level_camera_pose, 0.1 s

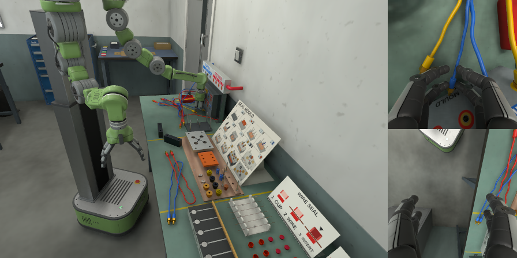R -242 569 677, 0 100 0, 93 0 36, 126, tips 18 -74 147, 18 74 147, -18 74 147, -18 -74 147. L 85 734 1503, 1 97 22, 18 -22 96, 11, tips 19 14 147, 18 -13 146, -18 -13 147, -18 13 147. Base. Camera 756, 3 52 85, 100 -6 0
R440642419500600500593500536126t500500500i500500500m500500500r500500500 L521684626501597522518478596011t500500500i500500500m500500500r500500500 B500500500

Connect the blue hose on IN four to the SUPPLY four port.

L521684623499599514521487597010t499499499
